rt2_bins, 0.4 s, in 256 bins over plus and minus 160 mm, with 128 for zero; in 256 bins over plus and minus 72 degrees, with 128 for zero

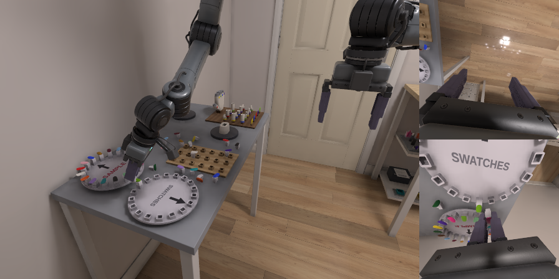R 371 -415 82, 13 -41 -90, 96 29 1, 13. L 203 101 265, 0 0 -100, 0 100 0, 94. Base. Camera 772 13 477, -81 -36 -47, -40 92 -2

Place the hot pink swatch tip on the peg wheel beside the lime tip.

0 136 131 128 123 127 129 254 128 128 128 128 128 128 0 128 128 128
